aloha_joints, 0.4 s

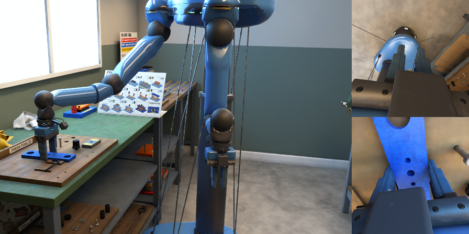R joints -9 44 47 0 -91 56, 669 -123 884, 0 0 -100, -74 -68 0, 58. L joints 51 -7 120 0 -113 9, 269 450 878, 0 1 -100, 87 -50 0, 21. Torso joints 712. Base. Camera 1019 1218 1376, -57 -78 -24, -81 59 2
[0.893, -0.121, 2.095, 0.000, -1.968, 0.154, 0.22, -0.156, 0.766, 0.820, 0.000, -1.585, 0.985, 0.62, 0.712, 0.000, 0.000, 0.000]

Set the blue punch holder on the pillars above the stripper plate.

[0.898, -0.124, 2.099, 0.001, -1.967, 0.149, 0.22, -0.126, 0.689, 1.114, -0.005, -1.777, 1.004, 0.51, 0.712, 0.000, 0.000, 0.000]
